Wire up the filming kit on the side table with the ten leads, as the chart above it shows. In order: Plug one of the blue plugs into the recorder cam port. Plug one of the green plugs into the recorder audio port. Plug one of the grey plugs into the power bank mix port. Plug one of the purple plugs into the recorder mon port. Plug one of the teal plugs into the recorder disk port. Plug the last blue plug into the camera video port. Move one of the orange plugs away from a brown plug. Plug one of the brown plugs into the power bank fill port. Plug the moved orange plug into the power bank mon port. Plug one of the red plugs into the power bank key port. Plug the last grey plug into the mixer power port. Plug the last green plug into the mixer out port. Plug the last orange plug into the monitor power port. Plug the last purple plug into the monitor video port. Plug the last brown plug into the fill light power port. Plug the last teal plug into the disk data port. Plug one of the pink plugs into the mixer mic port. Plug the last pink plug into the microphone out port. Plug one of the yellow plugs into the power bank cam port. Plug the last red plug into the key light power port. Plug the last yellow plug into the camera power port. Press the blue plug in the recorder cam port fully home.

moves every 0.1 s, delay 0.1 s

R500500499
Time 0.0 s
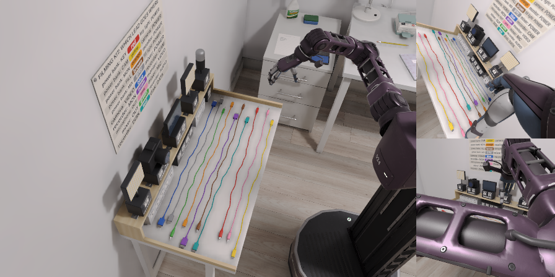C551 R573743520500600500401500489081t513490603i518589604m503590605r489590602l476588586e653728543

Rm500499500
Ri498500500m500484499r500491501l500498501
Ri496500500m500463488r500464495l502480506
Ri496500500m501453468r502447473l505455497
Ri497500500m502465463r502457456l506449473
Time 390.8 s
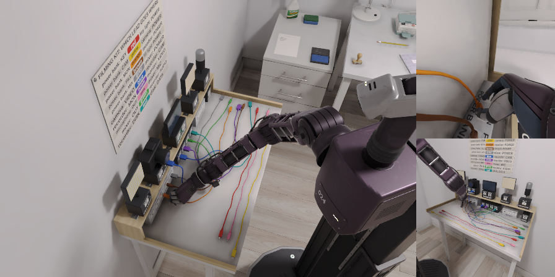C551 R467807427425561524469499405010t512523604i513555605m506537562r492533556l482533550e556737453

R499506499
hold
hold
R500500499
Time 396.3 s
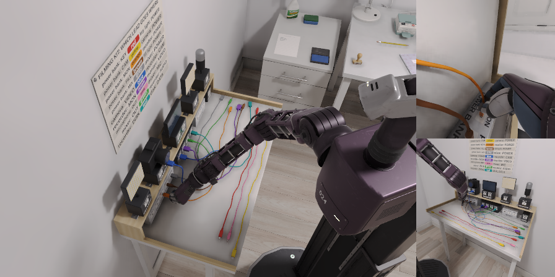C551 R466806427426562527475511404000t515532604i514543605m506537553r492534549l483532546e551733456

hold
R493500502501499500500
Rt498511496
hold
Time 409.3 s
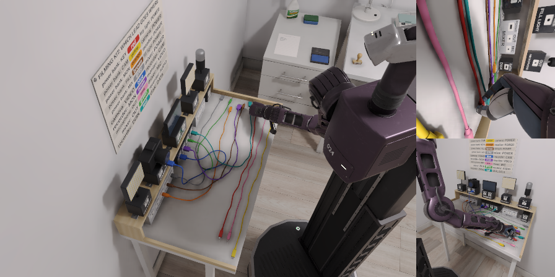C551 R556814545517568571403500523001t513529604i513549606m505537561r492534554l482533549e610748467

Rt502520492m500500497
Rm500500497r500500498l500500498
Rr500500498
Rl502498500
Rl502498500
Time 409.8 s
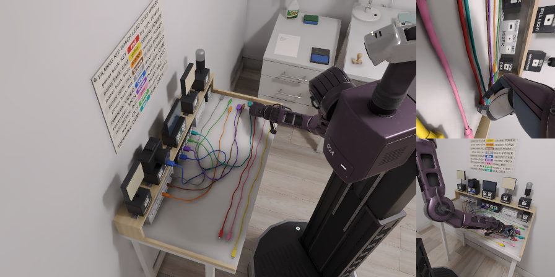C551 R556814545517568571403500523000t513530604i513549606m505537557r492534551l483532547e610748467

hold
Rl501499501
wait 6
R500497499
R499492497
R494483490500498500500
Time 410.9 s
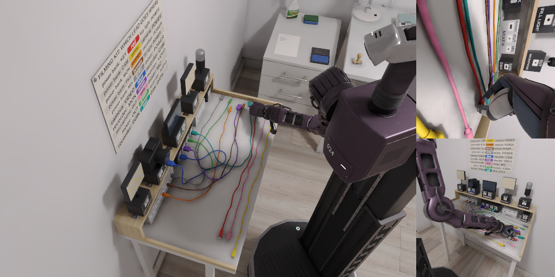C551 R556812545517568571403500523000t513530604i514548606m505537557r492534551l484531548e611747467

R487476479500496500500
R478474464500493500500
R471475452500490500500
R467477446500487500500
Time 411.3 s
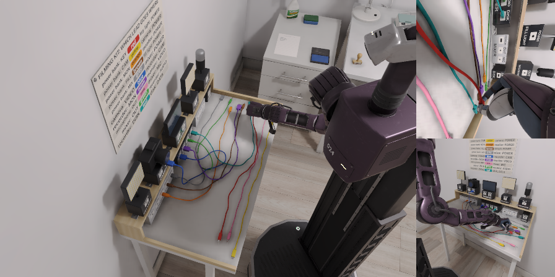C551 R548803532511568572401500514000t513530604i514548606m505537557r492534551l484531548e618746464

R466478444500485500500e512494499
R467480444500484500500e509494503
R469482444500483500500e505497502
R469485441500482500500e502499500
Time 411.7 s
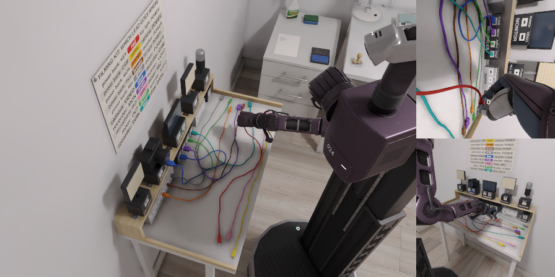C551 R535794509495568573400501492000t513530604i514548606m505537557r492534551l484531548e622744463

R470489439500480500500e499500503
R472493437500479500500e496498514
R475497437500479500500e491496527
R477499437500479500500e483495534
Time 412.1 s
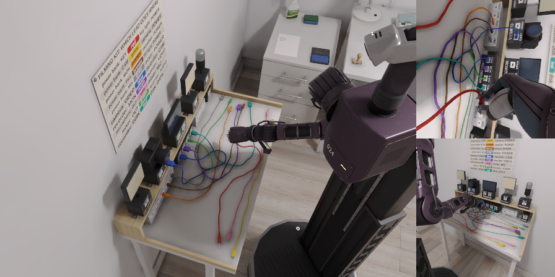C551 R523791484475568569406501465000t512530604i514548606m505537557r492534551l484531548e620743467

R477500436500479500500e477499527
R477501437500479500500e474505514
R475501436499478500500
R472501437499478500500
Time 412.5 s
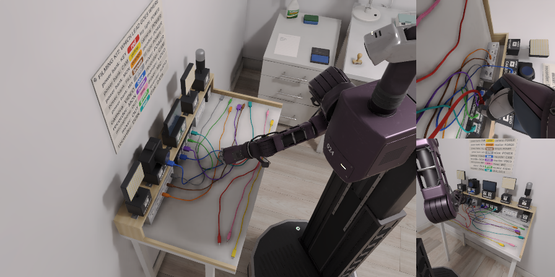C551 R514791458456568559421501439000t512530604i514548606m505537557r492534551l484531548e610745474

R468502440500479500500
R463504443500480500500
R459506447500481500500
R455506450500482500500
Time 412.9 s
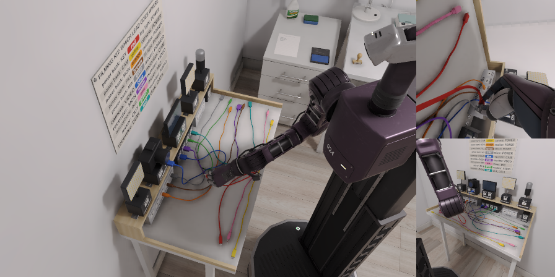C551 R500792434441568544440501420000t512530604i514548606m505537557r492534551l484531548e591750472

R451507452500482500500
R450507453499484500500
R450507455499486500500
R450508459499488500500
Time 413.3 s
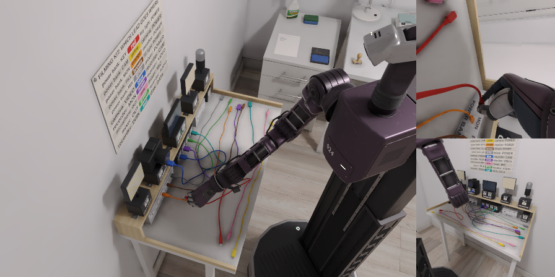C551 R480795414433568530460501408000t512530604i514548606m505537557r492534551l484531548e567750465

R453508467500490500500
R463507481500494500500
R474506493500497500500
R485504500
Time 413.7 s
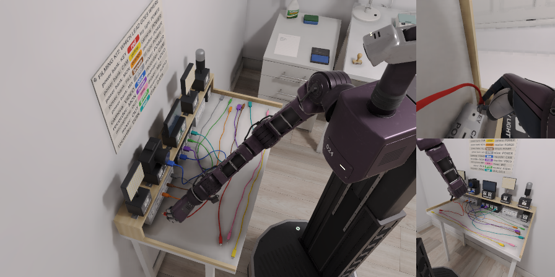C551 R465799404430568524469501405000t512530604i514548606m505537557r492534551l484531548e550746456

R492502502
hold
hold
hold
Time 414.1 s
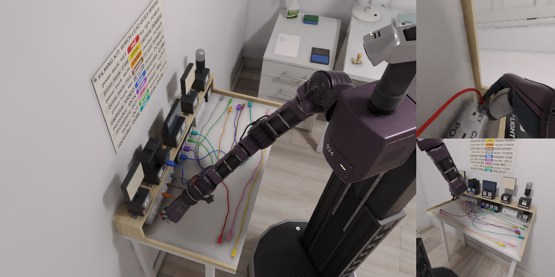C551 R463799405430568523469501405000t512530604i514548606m505537557r492534551l484531548e548745455

hold
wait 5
R499505501499500499500
R497511502
R495514503499500499500
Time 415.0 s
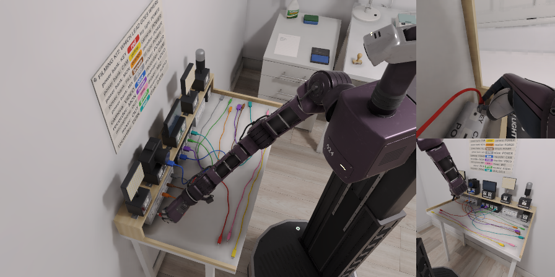C551 R462801405431569523469500405000t512530604i514548606m505537557r492534551l484531548e547744454

R494512502499500499500
R495508501
R496503501
R498500500
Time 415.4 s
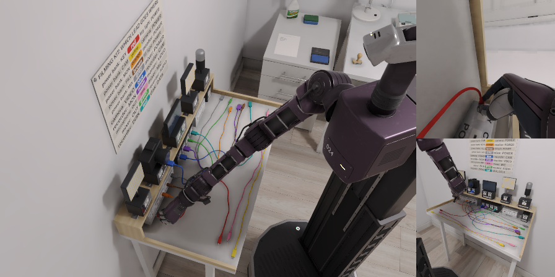C551 R460805406432570522469499405000t512530604i514548606m505537557r492534551l484531548e545743452

hold
R501500500
hold
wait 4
R499499499501501502500
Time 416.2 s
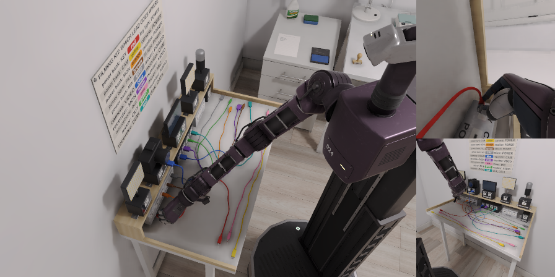C551 R459805406432570522469500405000t512530604i514548606m505537557r492534551l484531548e544743452

R498499499502502503500
R498499499
R497499500
R496499502
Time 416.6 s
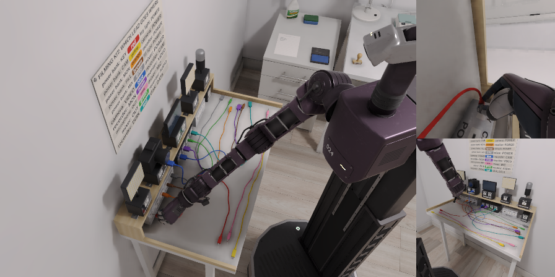C551 R458805406430567524467500406000t512530604i514548606m505537557r492534551l484531548e545743449

R496500502
R497499500500500501500
hold
hold
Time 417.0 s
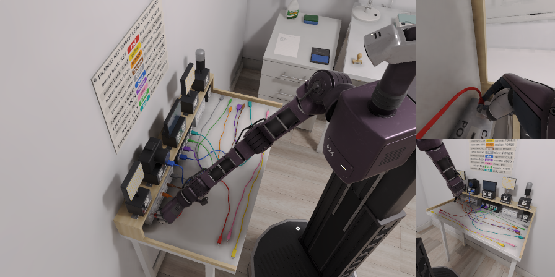C551 R457805407430567524467500405000t513530604i514548606m505537557r492534551l484531548e544743449

hold
hold
R499500501500498500500t501510497i502489496m500500504r500500503l499502502
R498500502499497500500t502522491i504478489m500500502r500501501l499502501
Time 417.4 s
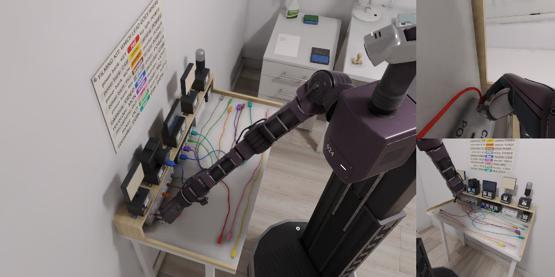C551 R457805407430567524468500405000t513529604i514548606m505537558r492534552l483531548e544743449

R497499502498497501500t504531484i506469481m500500499r500501499l500501499
R496499502498497501500
R495499502499497501500i506470482m500500497r500500498l501500498
R494499503m500500497r500500498l500500498
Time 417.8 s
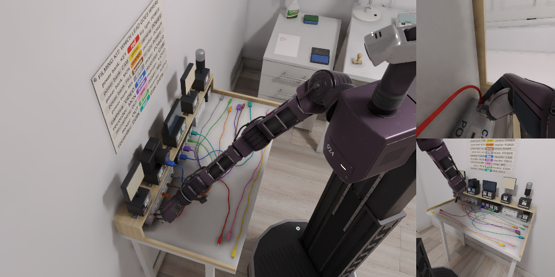C551 R456805407428567519472498404000t514530604i514548605m505537557r492534551l483532547e542741451

R494499503500498500500r500500498l500500498
R494500503
R495500503500499500500t502530484m500500498r500501498l500501498
hold
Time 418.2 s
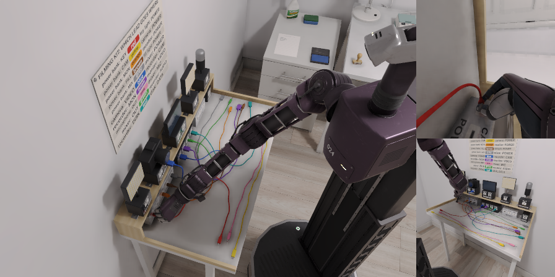C551 R455805408428567517474498403000t514530604i514548605m505537555r492534549l482532545e540740452

hold
R498500501t501523490i504476488m500501499
R500500500t500508497i501491497m500501500
R501500500t500499500i500501500m500500501
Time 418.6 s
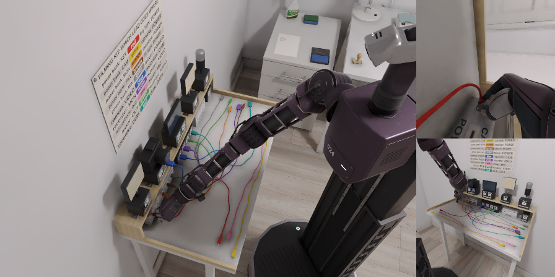C551 R456805408428567517475497403001t514530604i514549606m505538553r492535548l482533544e540739452

R502500499t500497500i500503500
R503498498t500495500i500504499
R506493497t499492500i499506499m500500502r500500503l500500502
R512483495t499495501r500499503l500499503
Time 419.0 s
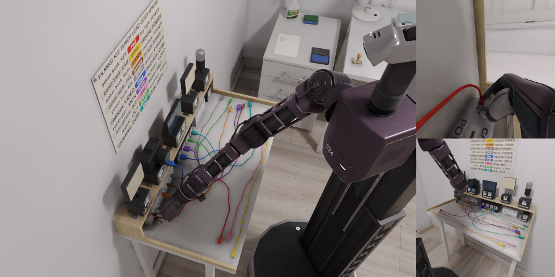C551 R457804407428567517474498403008t514525604i514554605m505537555r492535548l482533544e541740453

R519475496i499503500m500499506l500501504
R529471506500504500500r500498503l500500504
R538471519500509501500m500500504r500498503
R541477534501512501500m500500502
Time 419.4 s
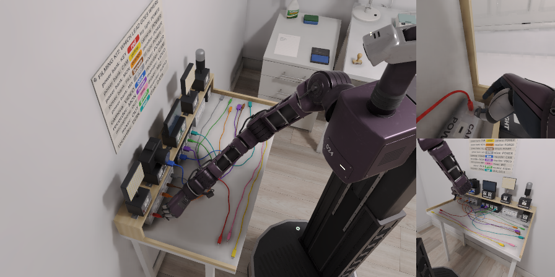C551 R467794410429567521469497405012t513522605i513557605m505536560r492533553l482533549e553745465

R542485545501514501500m500500502r500500502
R541491551501517501500
R540493552501519501500
R539494552501520501500r500501501l500500501
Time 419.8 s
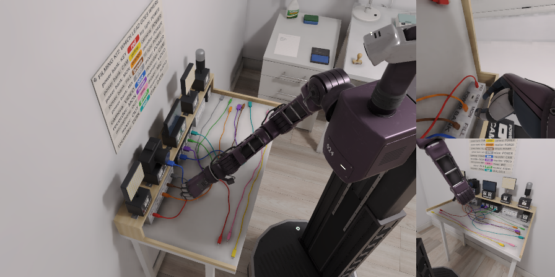C551 R484788430435566537449498414012t513522605i513557605m505536562r492533555l482533549e575747475

R537494552502520501500
R534496555502522501500
R530497558502523501500
R526499560502523501500
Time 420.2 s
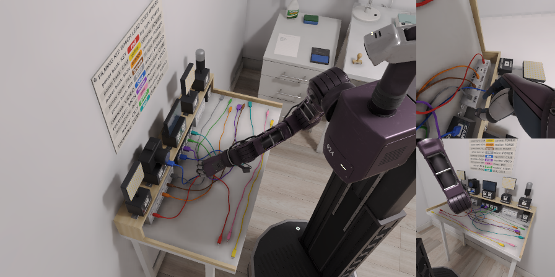C551 R498786453448565555427498432012t513522605i513557605m505536562r492534555l482533550e594747478

R523501561502524500500
R521502562502524500500
R520501562502524500500
R519501563502524500500
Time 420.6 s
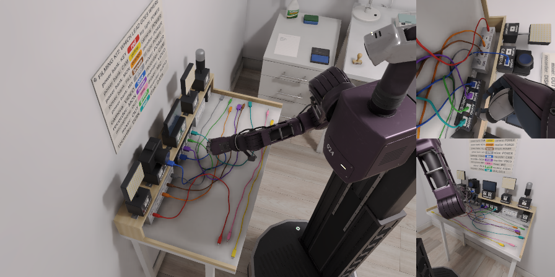C551 R506786476465564569411499455012t513522605i513557605m505536562r492534555l482533550e603745477

R519502563502524500500
R517504564502524500500
R513506563501523500500
R508510564501522499500
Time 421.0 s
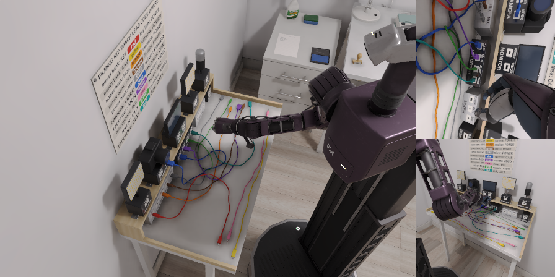C551 R514787506492562578400499490012t513522605i513557605m505536562r492534555l482533550e606745476

R504513565501522499500
R500515565501521499500
R497517564501519499500
R496518565501517499500
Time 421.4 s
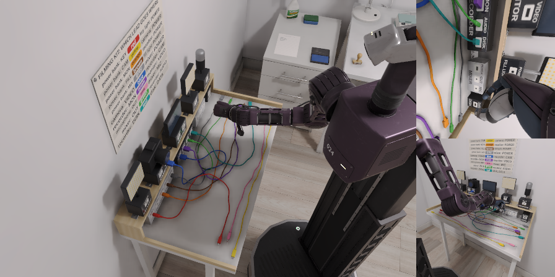C551 R515792533515561578402500519012t513522605i513557605m505536562r492534555l482533550e594746479

R496519563501516500500
R496518558501513500500
R496518551501511500500
R498516535500507500500
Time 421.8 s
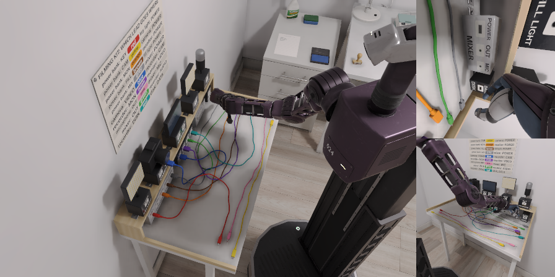C551 R514799557530560574407500538012t513522605i513557605m505536562r492534555l482533550e573742484

R499514517
R500510506499501500500
R501506501
hold
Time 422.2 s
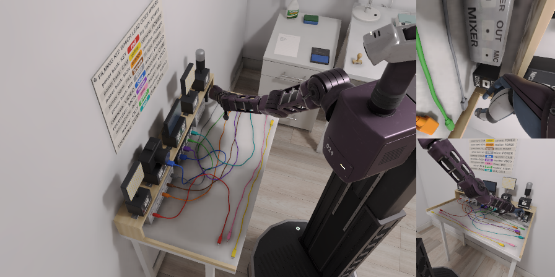C551 R513804562532560573409500541012t513522605i513557605m505536562r492534555l482533550e564739485

hold
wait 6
R500498498
hold
hold
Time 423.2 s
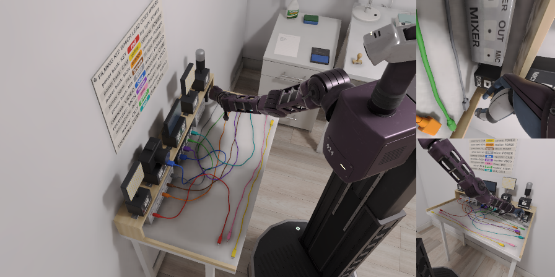C551 R513804562532560573409500540012t513522605i513557605m505536562r492534555l482533550e564739485

hold
hold
R500499498 B499499500
R499499496
R498499495 B499498499
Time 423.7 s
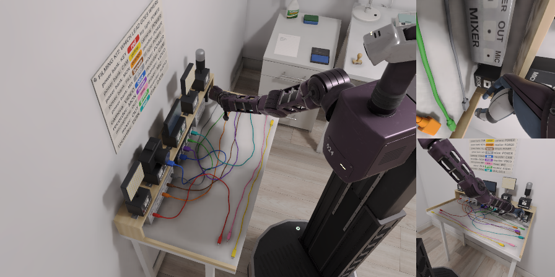C551 R513804562532560573409500540012t513522605i513557605m505536562r492534555l482533550e564739485

R498499494 B498497498
R497499493 B497496498
R498499492500499500500 B497495498
R497499490 B496494498
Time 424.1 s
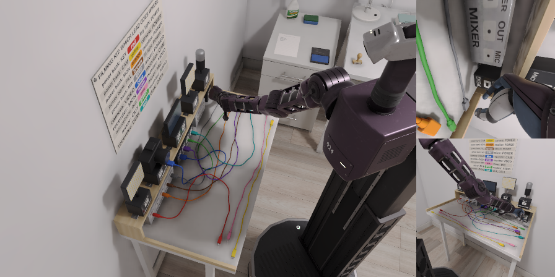C551 R513804562532560573409500541012t513522605i513557605m505536562r492534555l482533550e566740486

R496499490 B496494497
R495499489 B495494497
R495499487 B495493497
R495499486500499500500 B495492497
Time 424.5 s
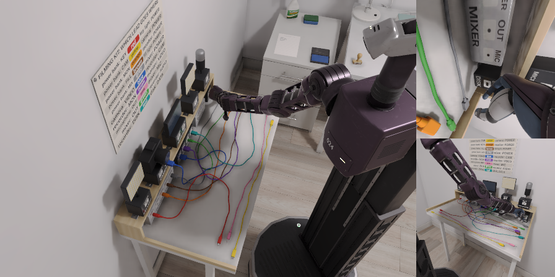C551 R513804562533560573409500541012t513522605i513557605m505536562r492534555l482533550e568742488

R494499486 B494492496
R493500484501499499500 B493491496
R493499483501499500500 B493490496
R492499483500499500500 B493490496
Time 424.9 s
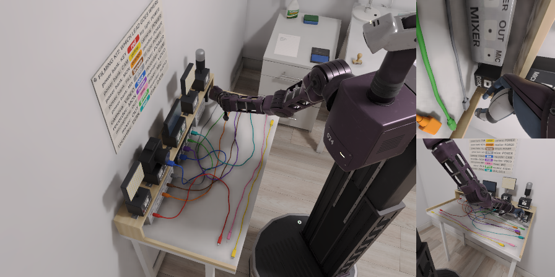C551 R513804562533560573409500541012t513522605i513557605m505536562r492534555l482533550e571744490

R492500482500499500500 B493490495
R491499481500499500500 B492489495
R491499480500499500500 B492488495
R491499480500499500500 B492488495
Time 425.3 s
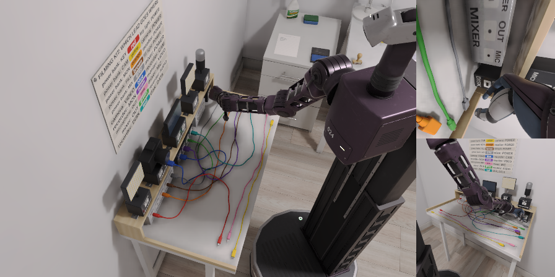C551 R513804562533560573409500541012t513522605i513557605m505536562r492534555l482533550e574746493

R491499480500499500500 B491488494
R491499478500498500500 B491487494
R491499478 B491487494
R490500478 B491487494
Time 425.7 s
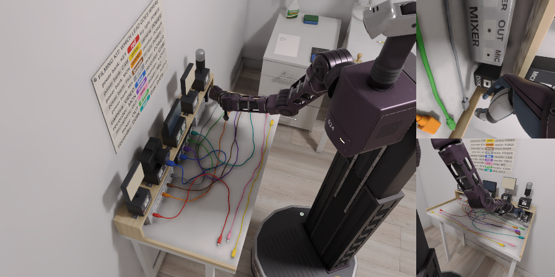C551 R514804562533560573409500540012t513522605i513557605m505536562r492534555l482533550e577748496

R489500477500499500500 B490486494
R489499477 B490486495
R490499477500499500500 B490486494
R490499477500498500500 B490486494
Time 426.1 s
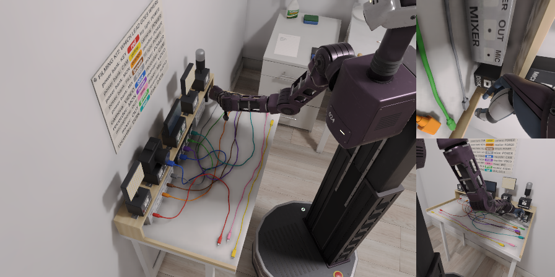C551 R513804562533560573409500541012t513522605i513557605m505536562r492534555l482533550e578749499

R490500477 B491487494
R489500476 B490486494
R489500476500499500500 B490486494
R489499477 B490486494
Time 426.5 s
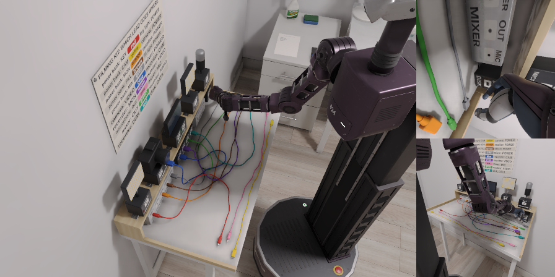C551 R513804562533560573409500541012t513522605i513557605m505536562r492534555l482533550e580750502

R490499477500498500500 B490486494
R489499477 B490486494
R489499478 B491487494
R490500478500499500500 B491487494
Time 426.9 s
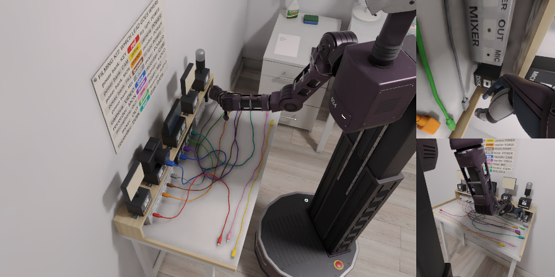C551 R513804562533560573409500541012t513522605i513557605m505536562r492534555l482533550e581751505

R490499478 B491487494
R491500478500498500500 B491487494
R491500479 B491487494
R491499480 B491488495
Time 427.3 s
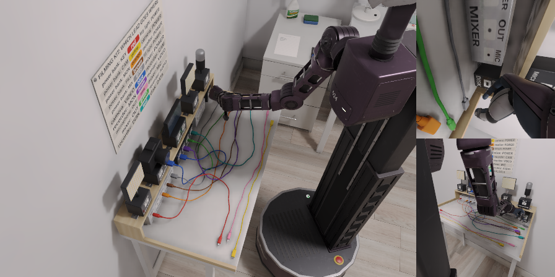C551 R514804562533560573409500541012t513522605i513557605m505536562r492534555l482533550e582751509

R491499480500499500500 B492489495
R492499481 B492489495
R492500482500499500500 B492489495
R492500483500499500500 B493489496
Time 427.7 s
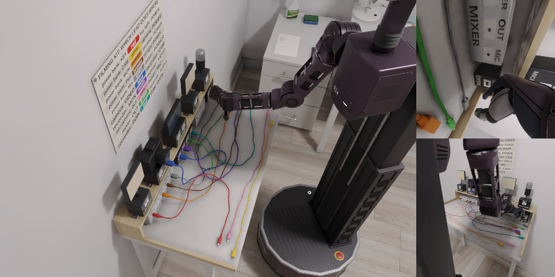C551 R514804562533560573409501541012t513522605i513557605m505536562r492534555l482533550e582751511

R493500484 B493490496
R493499484500499500500 B493491496
R494499485 B494492496
R494499486500499500500 B495492496
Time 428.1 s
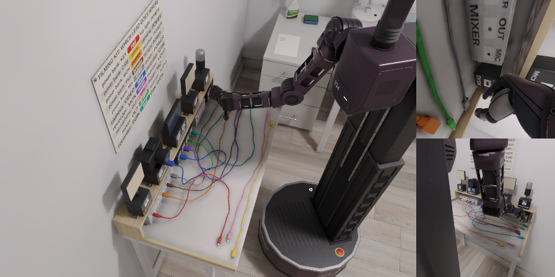C551 R514804562533560573409501541012t513522605i513557605m505536562r492534555l482533550e582750513

R494500488 B495493497
R495500489 B495493497
R496499489 B496494497
R497499490500499500500 B496495498
